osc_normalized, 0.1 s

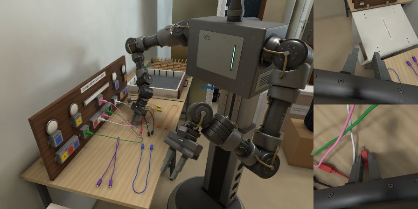R 314 -419 837, 47 1 -88, 2 -100 0, 12. L 543 180 1068, 66 9 -75, 13 -99 0, 32. Base. Camera 858 527 1572, -53 -69 -49, -79 61 0

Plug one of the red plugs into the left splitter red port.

[0.000, 0.000, 0.000, 0.000, 0.000, 0.000, 1.00, 0.000, 0.000, 0.000, 0.000, 0.000, 0.000, 0.42, 0.000, 0.000, 0.000]
